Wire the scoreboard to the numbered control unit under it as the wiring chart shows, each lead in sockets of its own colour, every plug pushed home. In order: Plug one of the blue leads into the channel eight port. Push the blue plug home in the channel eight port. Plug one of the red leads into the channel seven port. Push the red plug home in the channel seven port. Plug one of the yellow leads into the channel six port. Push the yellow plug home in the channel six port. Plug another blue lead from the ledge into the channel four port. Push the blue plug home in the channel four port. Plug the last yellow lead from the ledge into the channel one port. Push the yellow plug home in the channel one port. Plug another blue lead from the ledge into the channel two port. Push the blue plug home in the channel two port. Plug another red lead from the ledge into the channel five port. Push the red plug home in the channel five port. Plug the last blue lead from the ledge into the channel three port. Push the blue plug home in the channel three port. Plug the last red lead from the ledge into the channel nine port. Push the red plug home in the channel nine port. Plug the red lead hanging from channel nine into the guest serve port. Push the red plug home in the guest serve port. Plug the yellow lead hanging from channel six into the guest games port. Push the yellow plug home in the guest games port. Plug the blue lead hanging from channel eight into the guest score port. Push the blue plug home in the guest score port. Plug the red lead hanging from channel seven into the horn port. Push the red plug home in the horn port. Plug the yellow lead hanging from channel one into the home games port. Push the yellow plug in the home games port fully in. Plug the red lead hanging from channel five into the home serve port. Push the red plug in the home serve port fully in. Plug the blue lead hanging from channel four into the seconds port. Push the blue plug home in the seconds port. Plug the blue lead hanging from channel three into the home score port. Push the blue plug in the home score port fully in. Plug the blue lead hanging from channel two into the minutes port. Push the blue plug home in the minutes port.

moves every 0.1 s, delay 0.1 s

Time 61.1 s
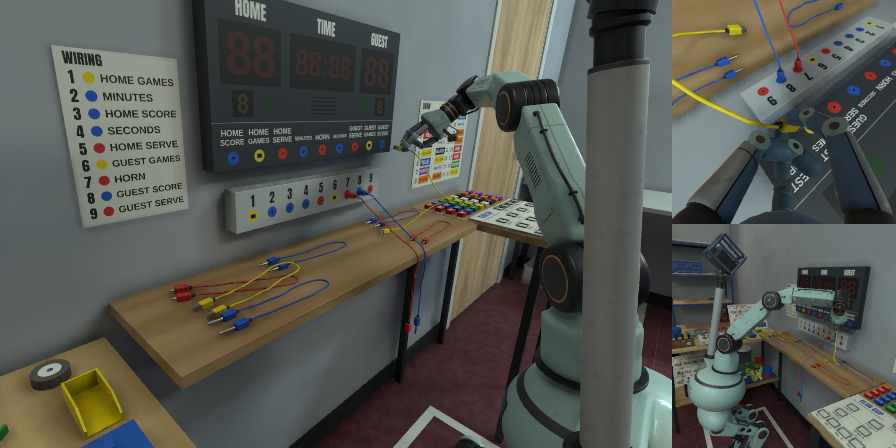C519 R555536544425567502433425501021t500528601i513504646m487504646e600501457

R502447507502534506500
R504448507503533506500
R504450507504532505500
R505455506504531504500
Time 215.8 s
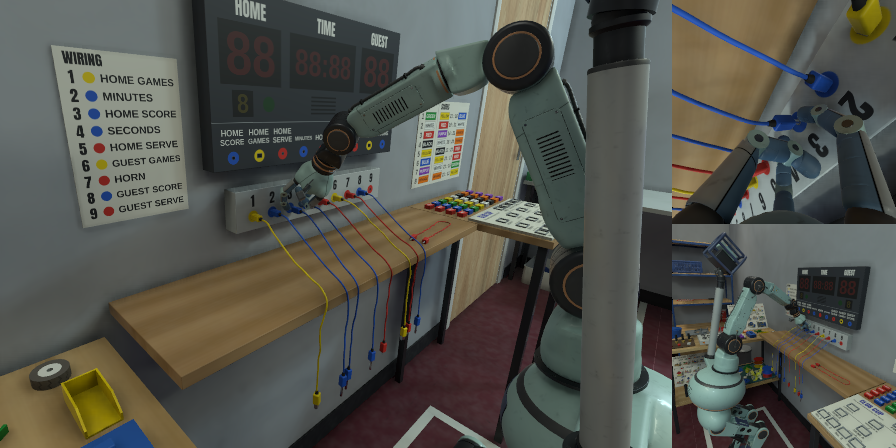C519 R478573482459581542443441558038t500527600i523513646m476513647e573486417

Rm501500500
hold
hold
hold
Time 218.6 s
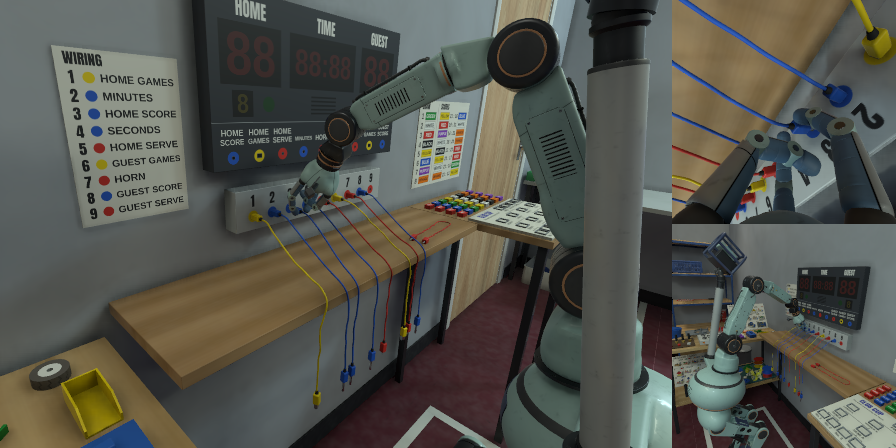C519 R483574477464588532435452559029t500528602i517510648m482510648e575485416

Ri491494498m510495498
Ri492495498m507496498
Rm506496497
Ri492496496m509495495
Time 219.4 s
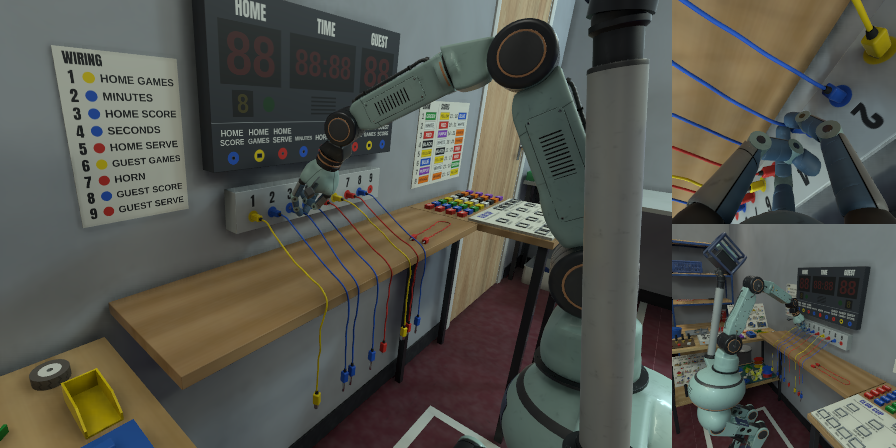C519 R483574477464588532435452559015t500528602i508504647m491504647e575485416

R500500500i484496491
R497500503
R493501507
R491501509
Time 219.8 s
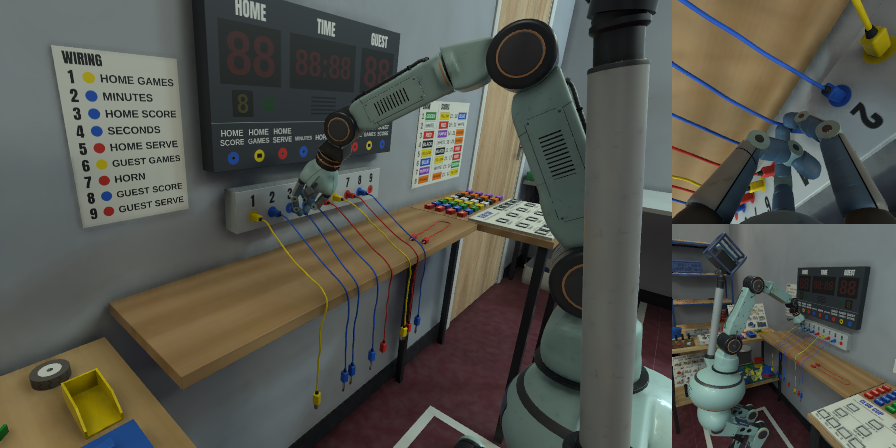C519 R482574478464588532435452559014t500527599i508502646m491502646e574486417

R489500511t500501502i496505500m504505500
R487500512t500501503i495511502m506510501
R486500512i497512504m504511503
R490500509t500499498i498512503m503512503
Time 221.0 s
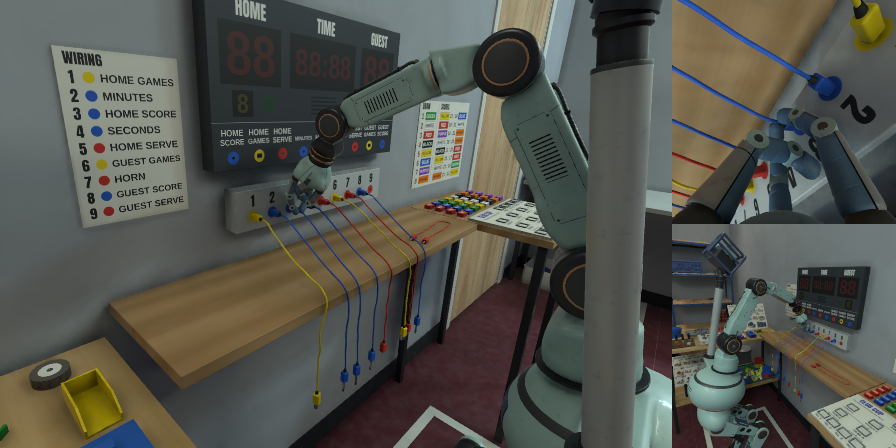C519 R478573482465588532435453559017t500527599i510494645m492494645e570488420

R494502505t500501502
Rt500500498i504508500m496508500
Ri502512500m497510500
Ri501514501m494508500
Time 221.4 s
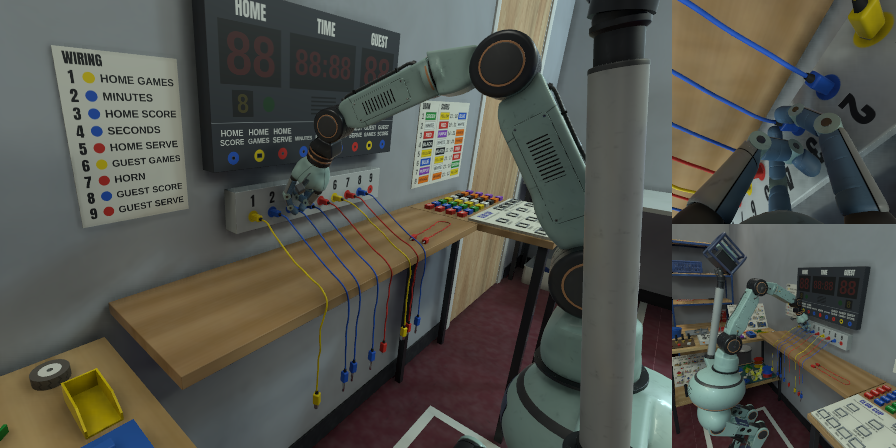C519 R477573483465588532435452559023t500528601i512490641m486497644e569489420

Ri505516505m490506503
Rt500500501i508518507m486505504
Ri512512505m492501502
Rt500500502i513506504m497502501
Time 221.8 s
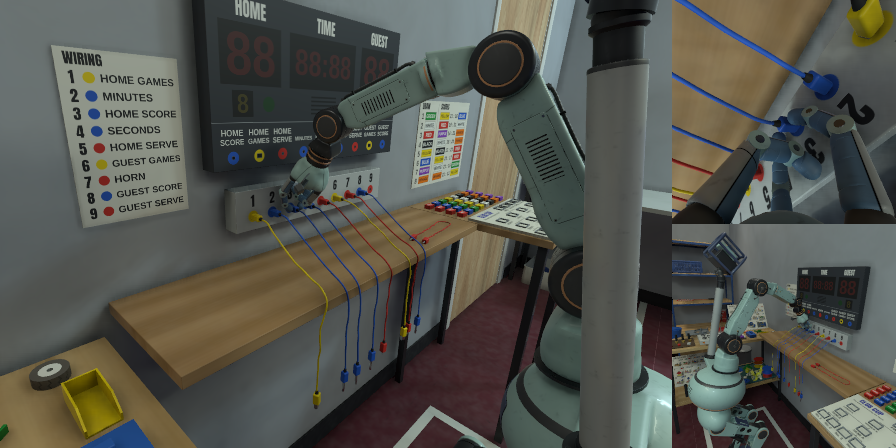C519 R477573483464588532435452559031t500528599i517507645m477505646e569489420

Rt500500502i505501501m502504500
Rt500500502i499499499m503506500
Rm502504500
Rm501503500
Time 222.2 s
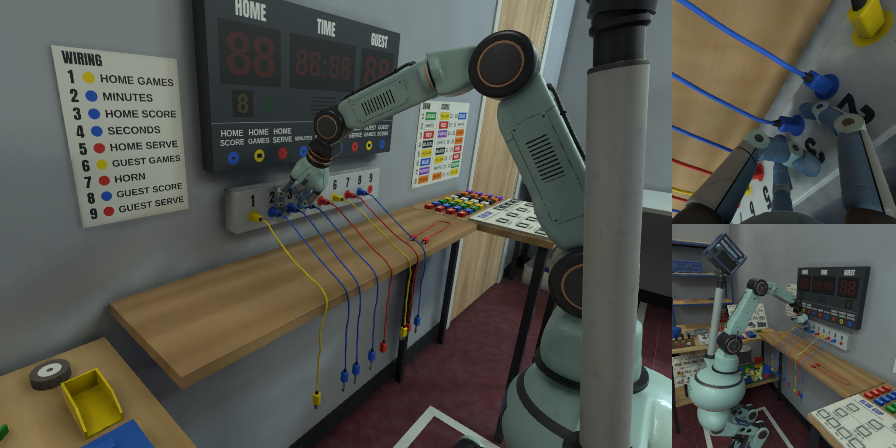C519 R477573483464588532435452559039t500528602i526512648m476509647e569489420

Ri498501500
Rm500502500
Ri499501500
Rm500501500
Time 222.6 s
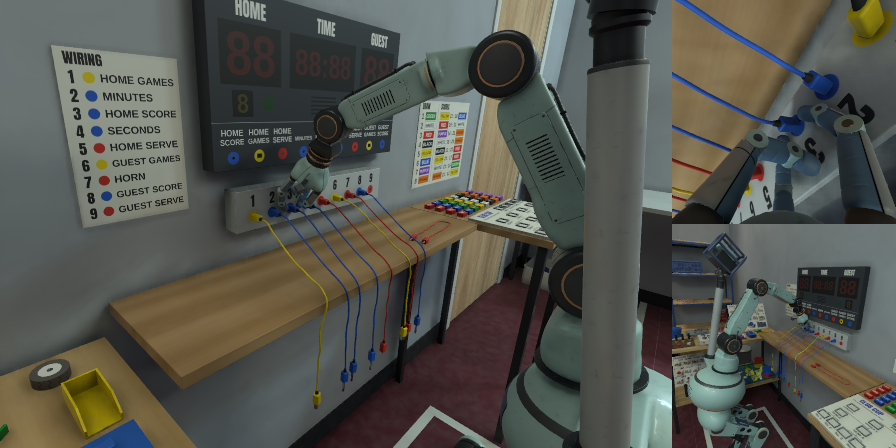C519 R477573483464588532435452559038t500528602i524513647m477512647e569489420

hold
hold
hold
hold
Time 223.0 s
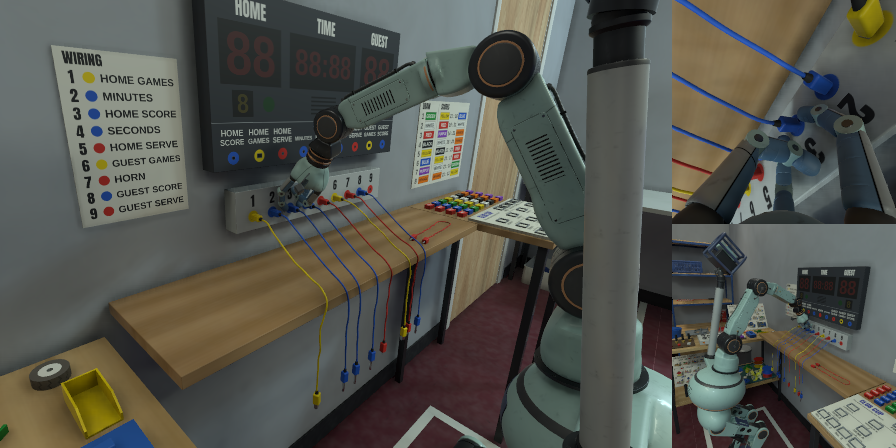C519 R477573483464588532435452559038t500528602i523513647m477513647e569489420

R502496500
R504493500500499499500
R511492502500496495500
R520492505499493491500
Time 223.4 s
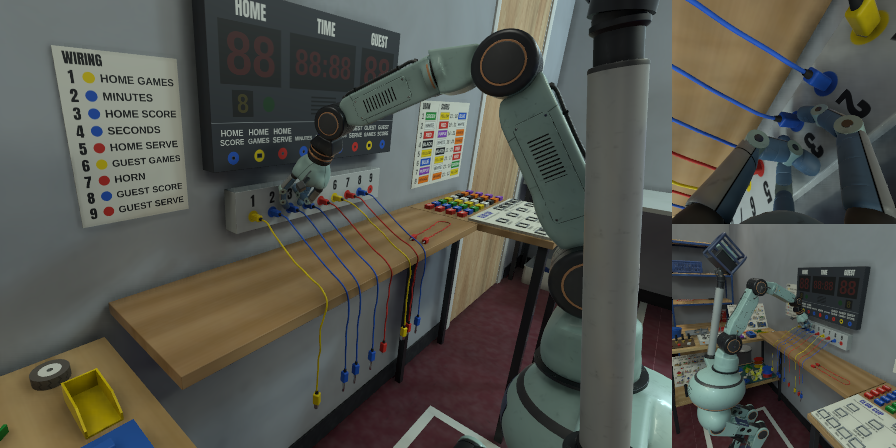C519 R478571483465588532434453558038t500528602i523513647m477513647e570488420

R531495511498488487500
R541499516497483483500
R548505520495479482500
R551508522492476482500
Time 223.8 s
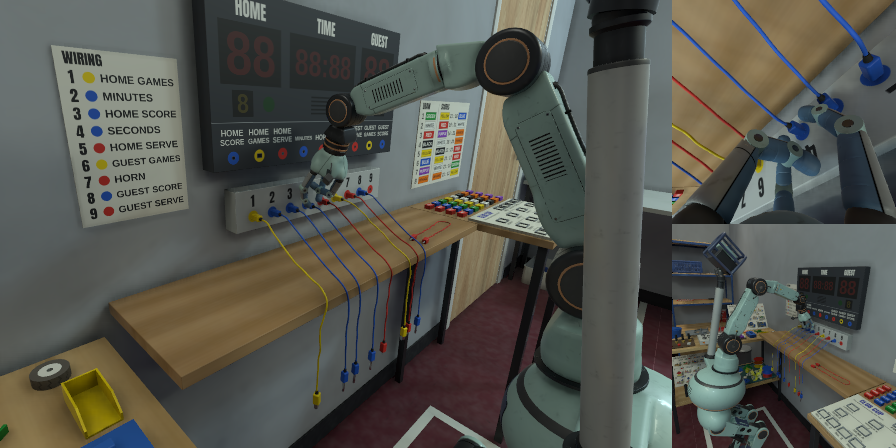C519 R493570488478595523415470544039t500528602i524513647m477513647e573488421

R554510524490474484500
R556510526488473488500
R558511526486471492500
R558512526486471497500
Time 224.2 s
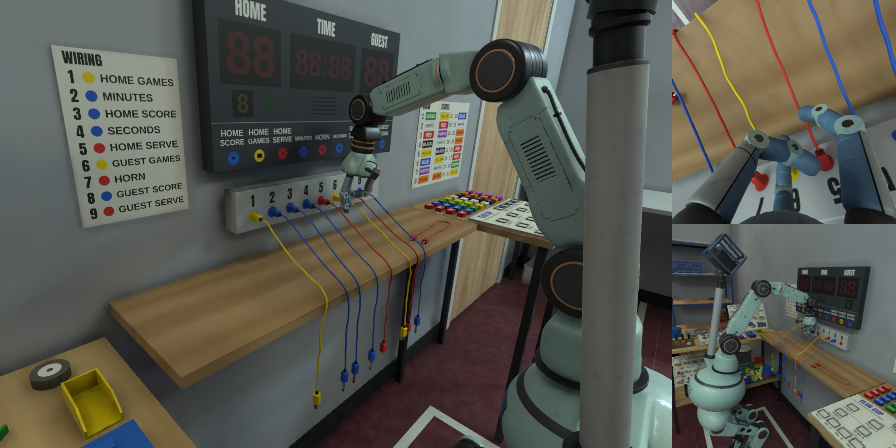C519 R517574497492600501401491509038t500528602i523513647m477513647e574490429

R556513525486472501500
R555513524486473504500
R553513523486473509500
R552514522487474513500
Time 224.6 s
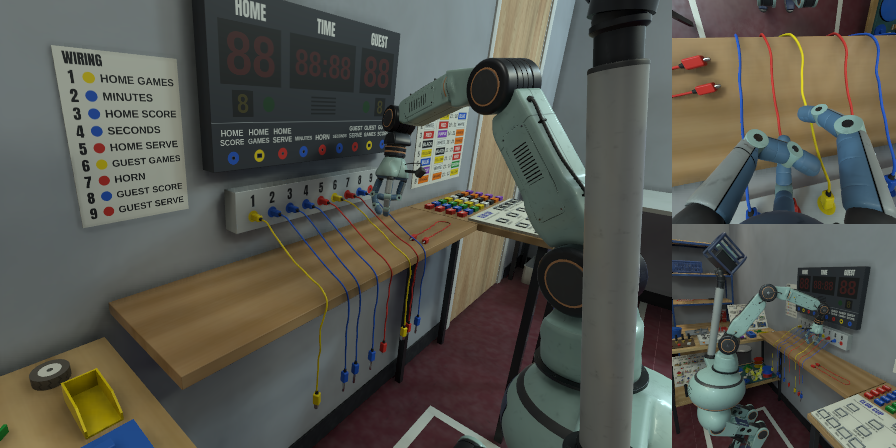C519 R542579507491597477406484470038t500528602i523513647m477513647e579495441

R551515522490475516500
R549515521492475518500
R545516519493477519500
R540518516494480520500
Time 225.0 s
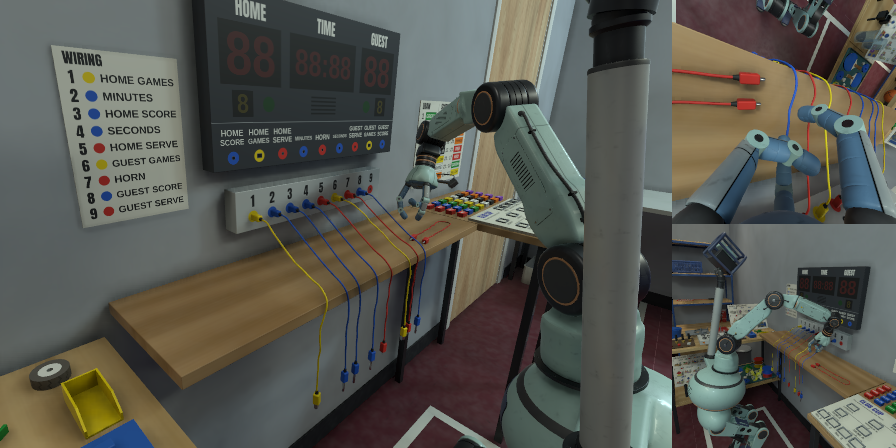C519 R563585515479589459430457443038t500528602i523513647m477513647e587504456

R532519513496484517500
R524517509498488513500
R513514505499493508500
R506511502500497504500
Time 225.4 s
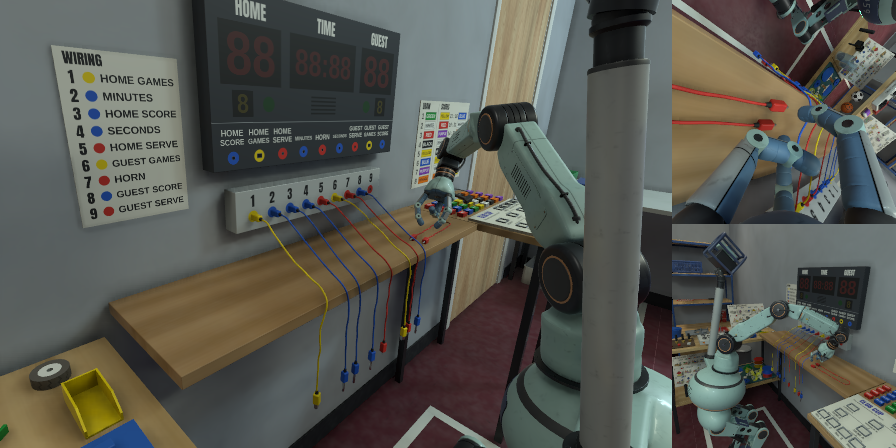C519 R575592520469580449456441433038t500528602i523513647m477513647e595515468

R502506501
hold
hold
hold
R497503498
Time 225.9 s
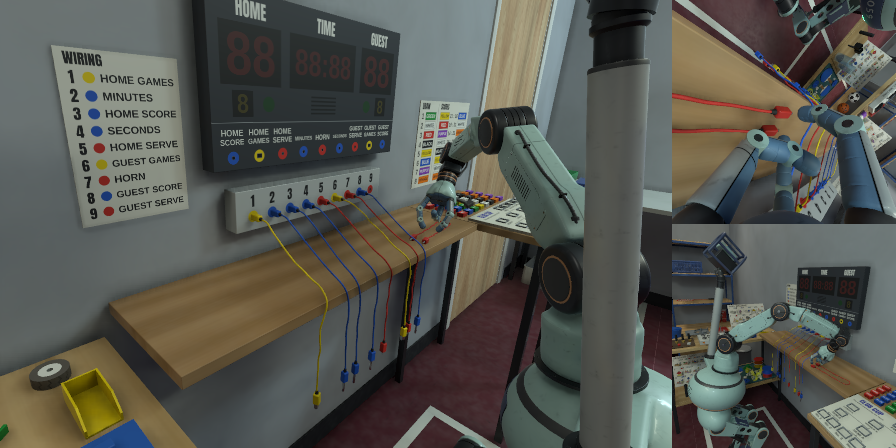C519 R576594520468580449458440432038t500528602i523513647m477513647e596517470

R495507497
R493511496
R492514496
R494514498
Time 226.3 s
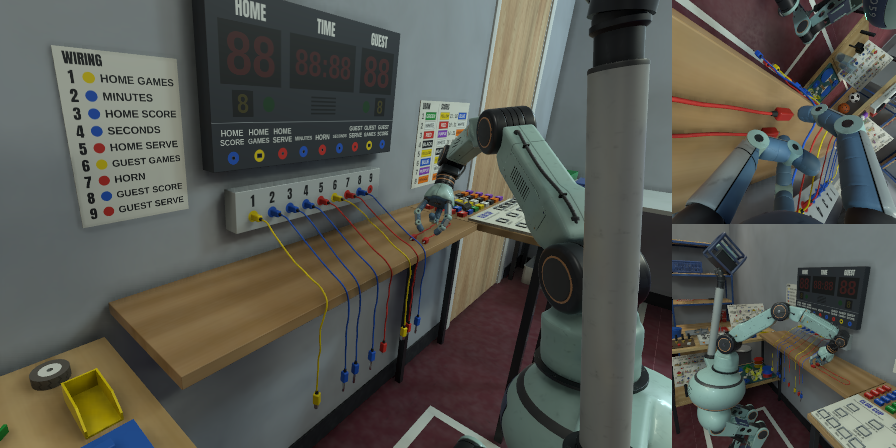C519 R574597519468580449458440432038t500528602i523513647m477513647e595517469

R498513499501500499500
R499509499
R499505500500500500500
R500503500
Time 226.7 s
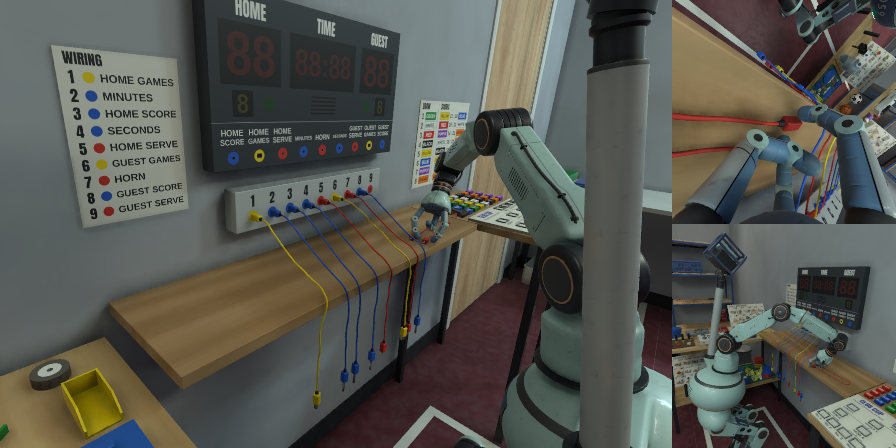C519 R573602518469580449458441431038t500528602i523513647m477513647e594518470

hold
hold
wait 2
Ri493497501m506496501
Ri490495499m509495499
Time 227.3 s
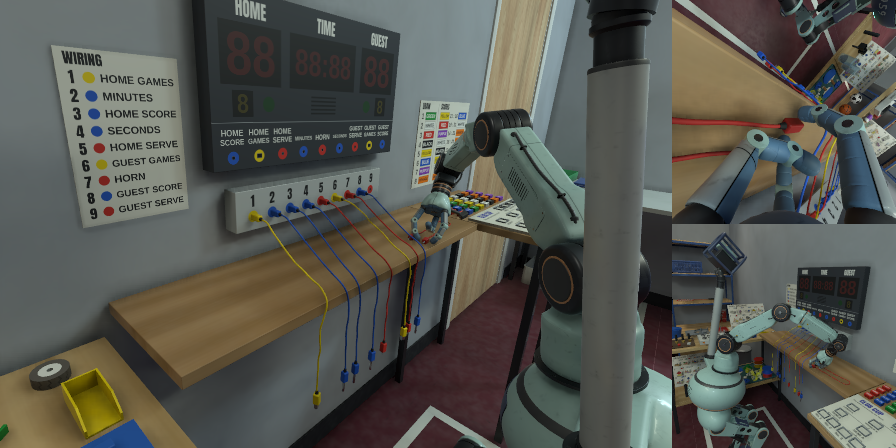C519 R573603518469580449458440432038t500528602i523513647m477513647e594519470

Ri490494498m510494498
Ri489493496m512493496
Ri489494496m512492495
Ri489494495m512492494
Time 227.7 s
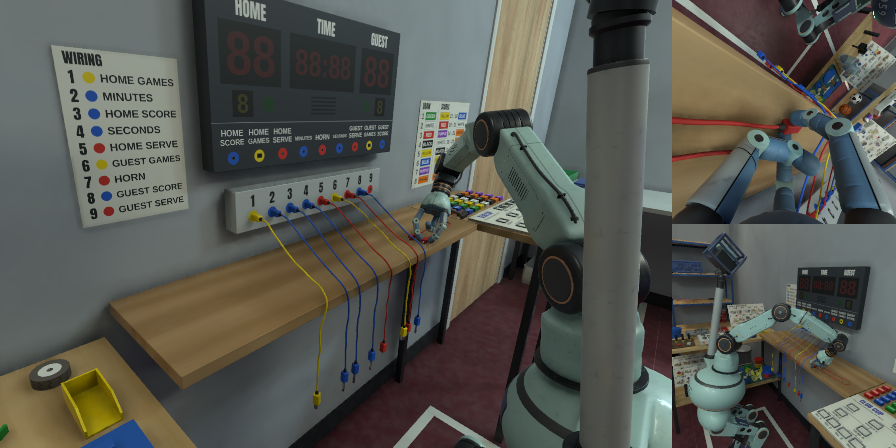C519 R573603518469580449458440432025t500528602i514508646m486509646e594519470

Ri488494495m513492493
Rm513493492
Ri489496495
Rm513495493
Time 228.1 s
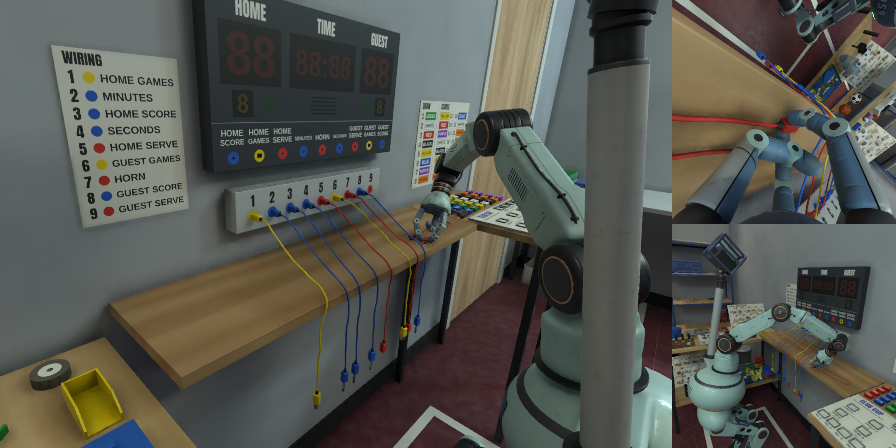C519 R573602518469580449458440432022t500528602i513506646m487505645e594519470

Rm512496494
Rt500500499i488495495
R500501501
R500497501
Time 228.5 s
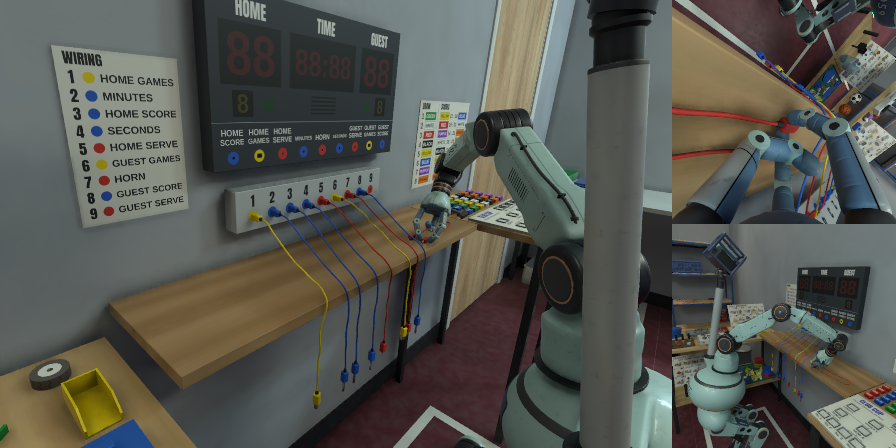C519 R573602518469580449458440432021t500528602i513506646m487505645e594519470

R499490502500501500500
R497478505500503500500
R495466508499505501500
R492454512498508502500
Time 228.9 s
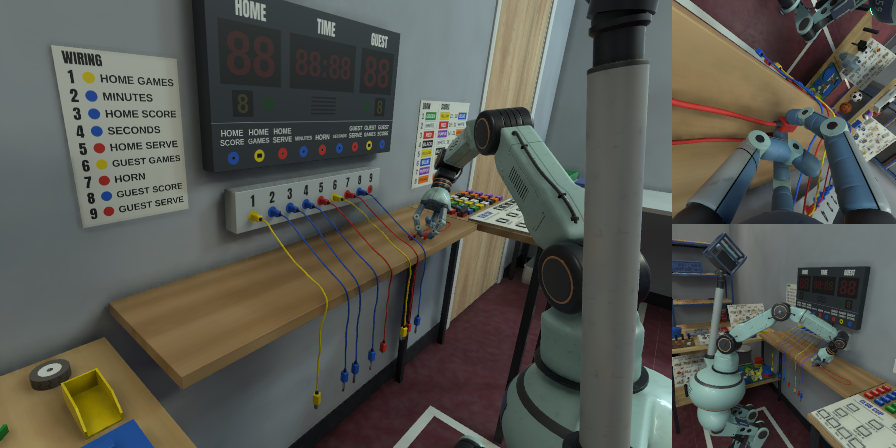C519 R572598519468580450457440433020t500528601i513503646m487502644e595517469

R490446515497511502500
R490440515496515503500
R491436513496518504500
R493433510496521505500
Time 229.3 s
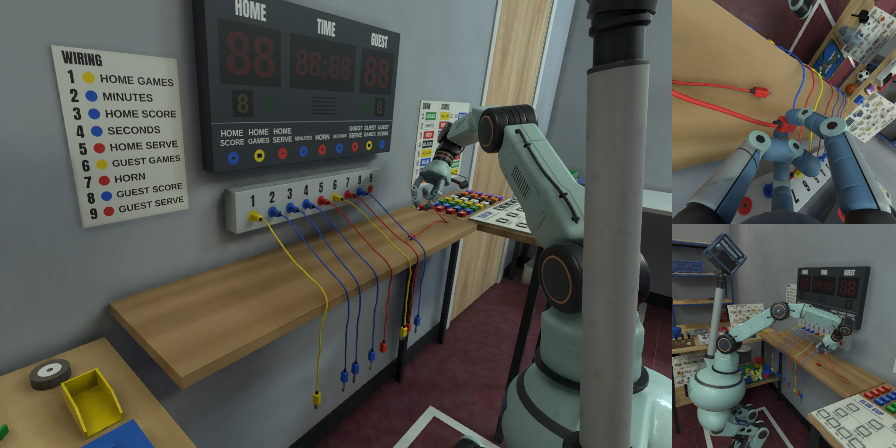C519 R568575526458577453448437443020t500528601i513503646m487502644e597516469

R495432508495523507500
R496433507495524508500
R497433507496526508500
R498432506497528509500
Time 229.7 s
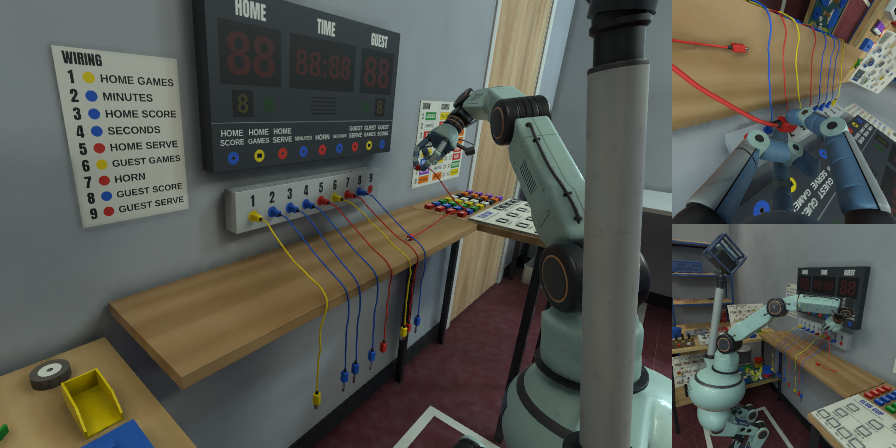C519 R565546530438570465439429465020t500528601i513503646m487502644e602510465

R499432506497529509500
R500435507498529509500
R500438508500529510500
R501443506501526509500
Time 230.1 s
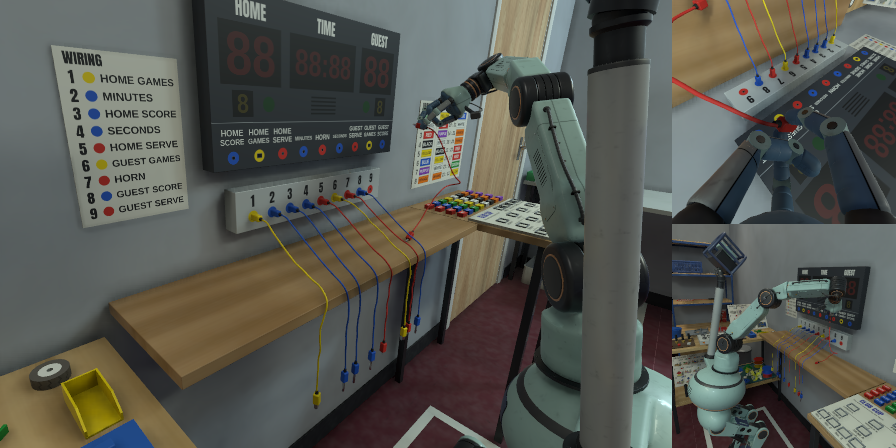C519 R564517534421561493439421494020t500528601i513503646m487502644e605499454

R502450505501523508500
R502458505501521507500
R501464504502518506500
R501468503502516505500
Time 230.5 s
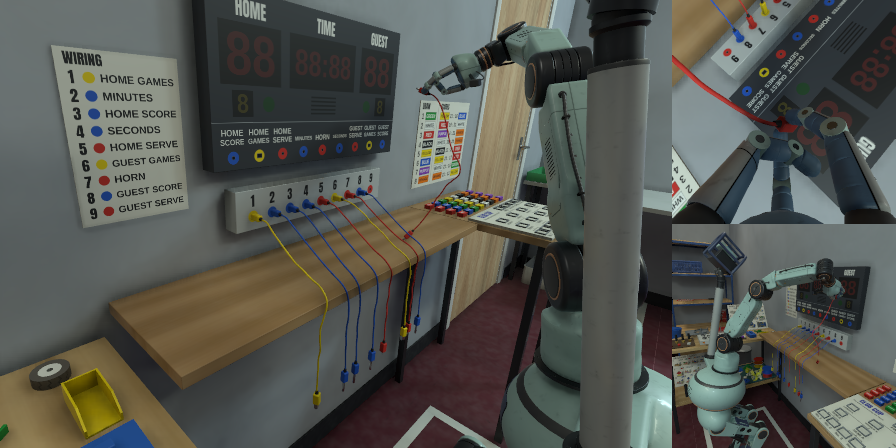C519 R565494537417551523451414514020t500528601i513503646m487502644e604489441

R502471503502515504500
R504473501502514504500
R505475498502513504500
R506479494502510503500
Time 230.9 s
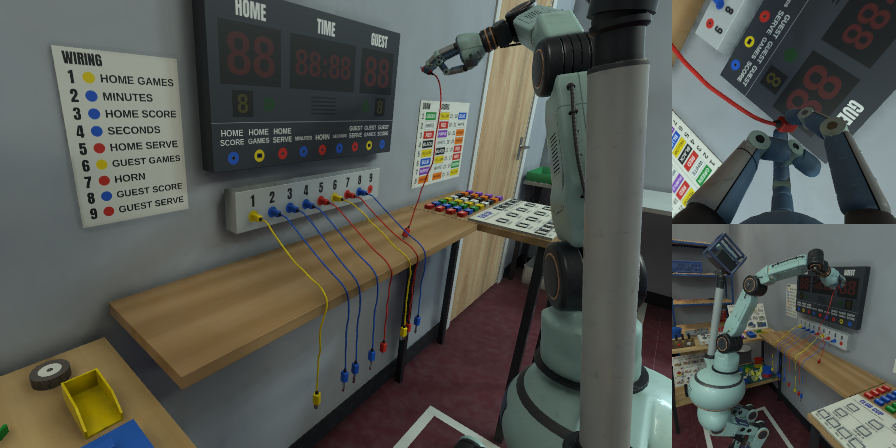C519 R566481539421545542460411521020t500528601i513503646m487502644e602485432

R508483489502508503500
R511488484502505502500
R512492479502503501500
R512495476501501501500
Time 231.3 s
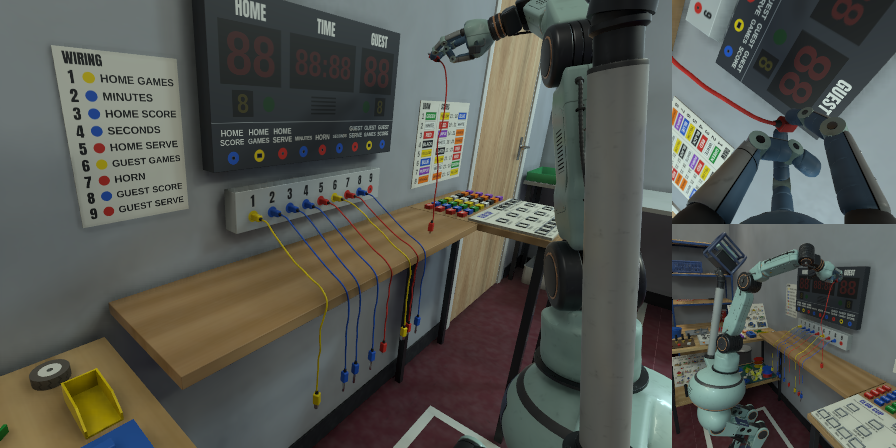C519 R570474535425540553467408523020t500528601i513503646m487502644e600481422

R512496475
R511496475499500499500
R510497475498499497500
R510497475496497495500
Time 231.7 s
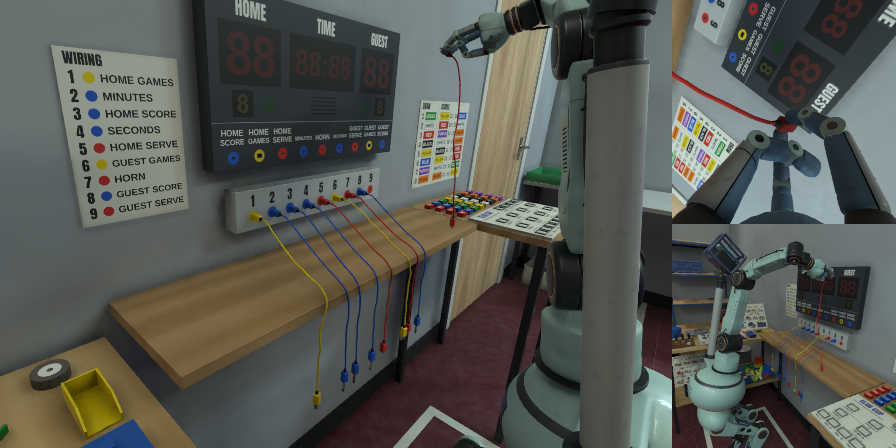C519 R575471524426539554468408523020t500528601i513503646m487502644e598478412

R510498475495496493500
R509498476494495491500
R508499476494494490500
R507504479494494491500
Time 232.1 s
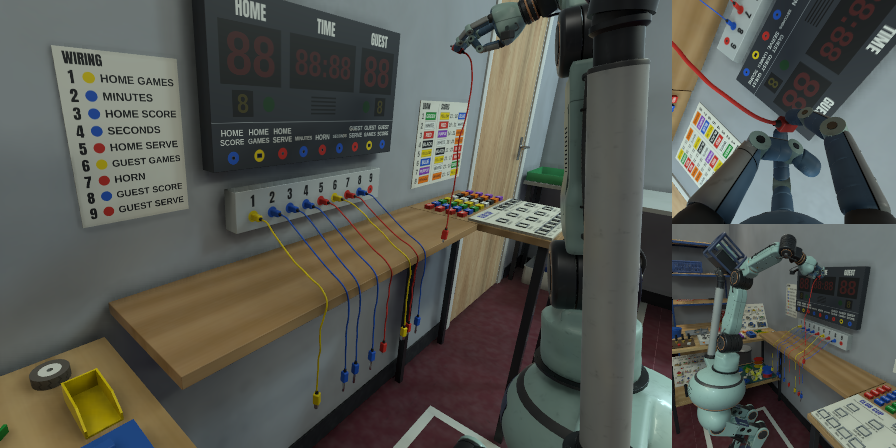C519 R579470513427549548458413526020t500528601i513503646m487502644e597478410

R505511482494495491500
R504523486495497492500
R503535491496498493500
R503548496497500494500
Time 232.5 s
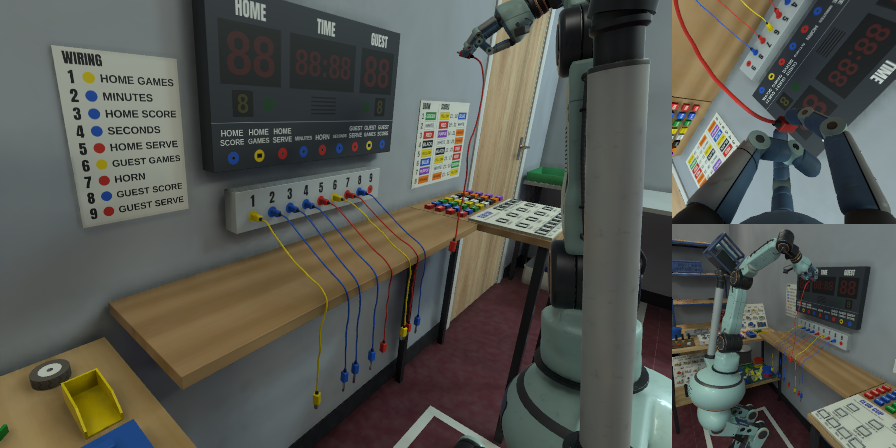C519 R581476504431562539446421530020t500528601i513503646m487502644e596478408

R502558500497502495500
R498564504497502495500
R494564508497503495500
R488564513497504495500
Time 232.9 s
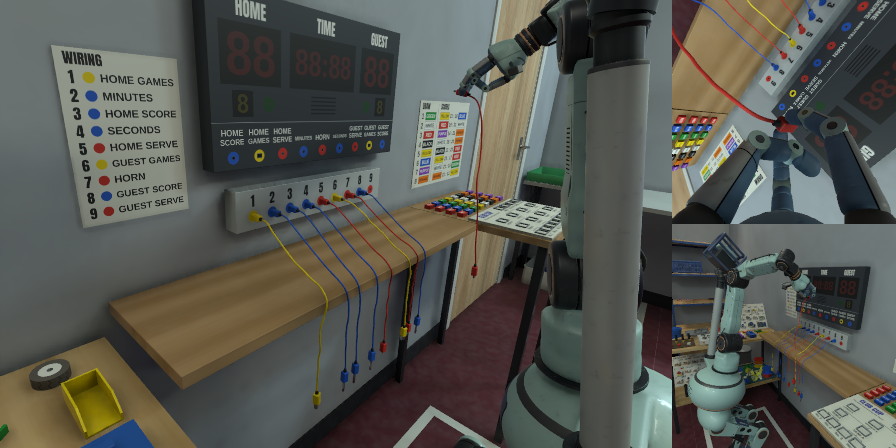C519 R581500504436568537441426534020t500528601i513503646m487502644e593477401

R483563517497504495500
R479561521498504495500
R477558523498504495500
R473558525497504495500
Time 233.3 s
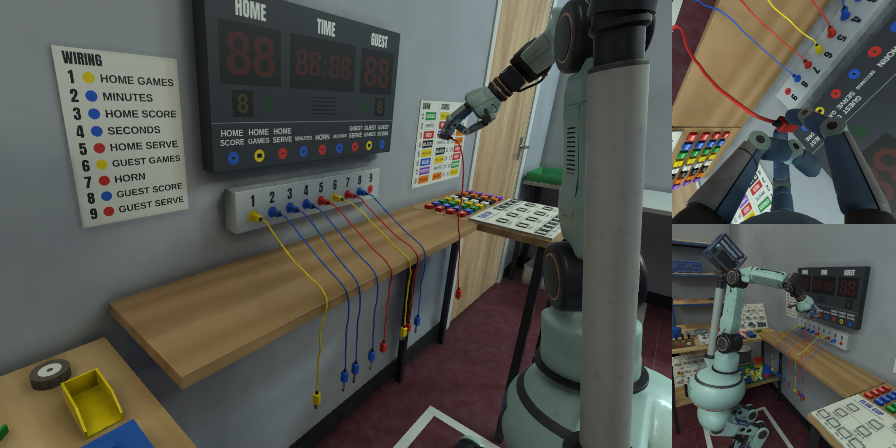C519 R575528511443573537438432540020t500528601i513503646m487502644e594477403

R472556526497504495500
R470555528497504495500
R469550529498504496500
R467543530499503497500
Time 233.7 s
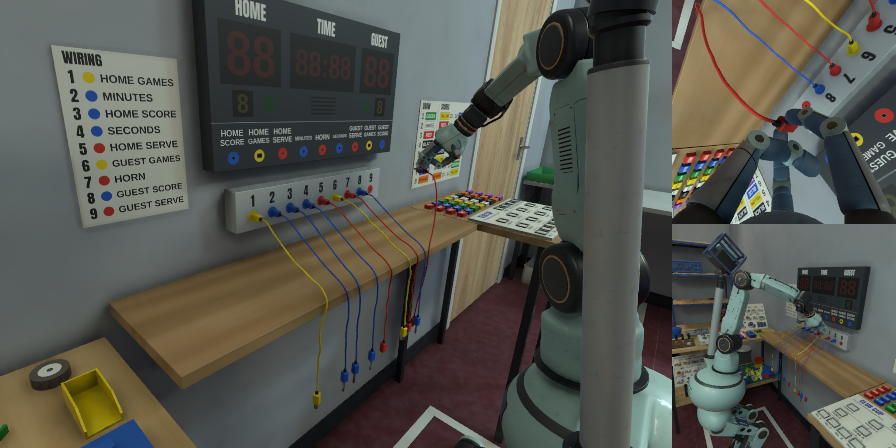C519 R564553522451580535436439547020t500528601i513503646m487502644e595480416

R467535529499503498500
R468526529
R469519528
R474512523
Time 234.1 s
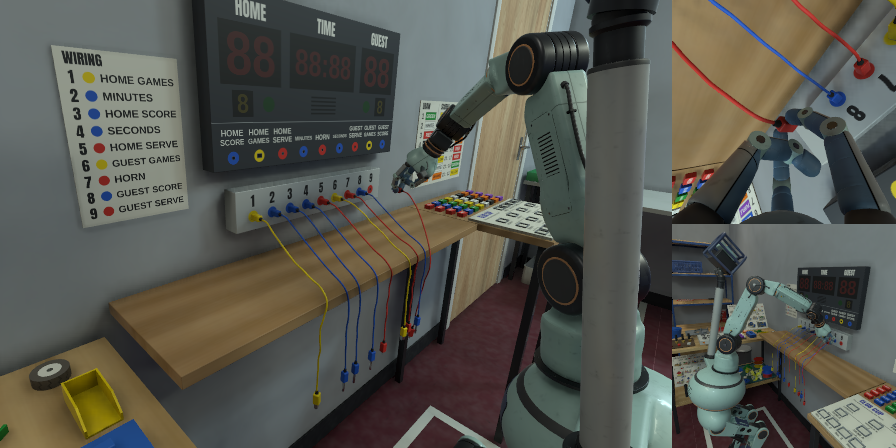C519 R550570534455582535435443550020t500528601i513503646m487502644e590486432

R479508518
R487504512
R493502507
R497500504
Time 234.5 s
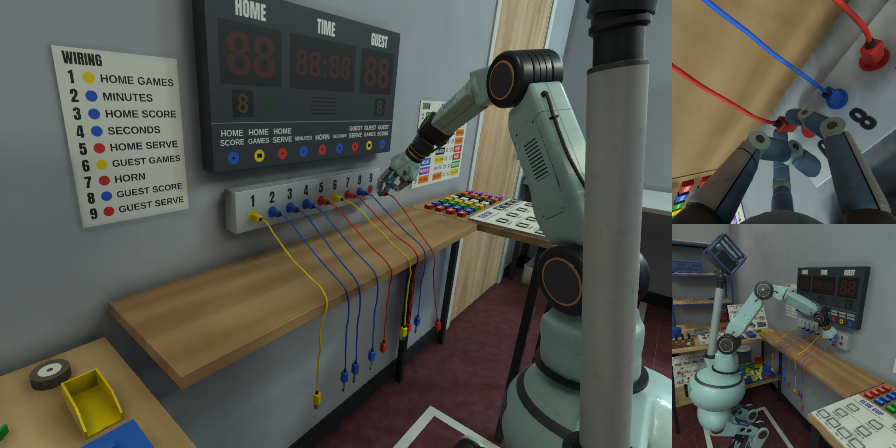C519 R541574542455582535435443551020t500528601i513503646m487502644e587492440

hold
hold
hold
hold
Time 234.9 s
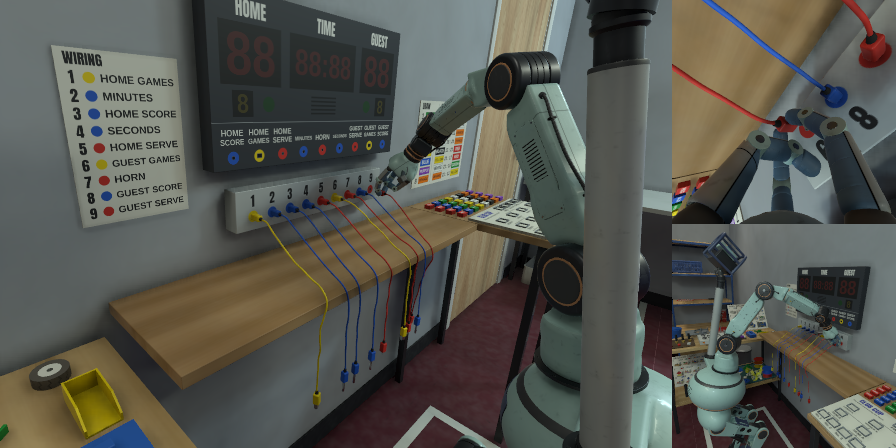C519 R540574543455582535435443550020t500528601i513503646m487502644e586492441

hold
hold
hold
hold
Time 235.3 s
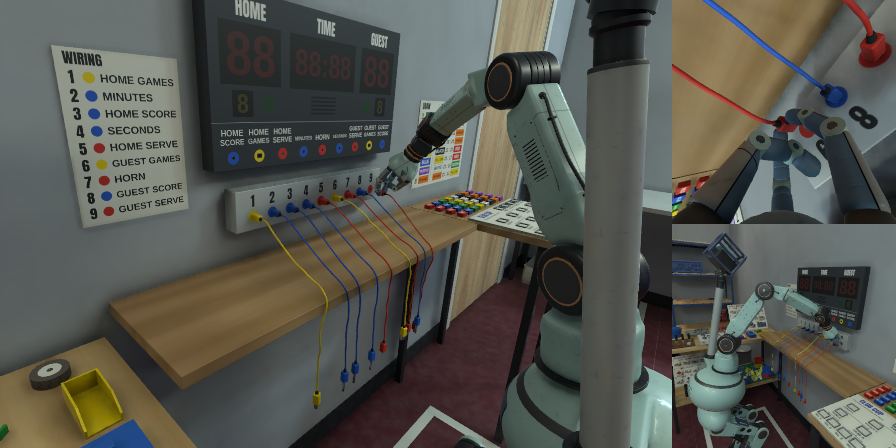C519 R540574543455582535436443550020t500528601i513503646m487502644e587492441

hold
hold
hold
hold
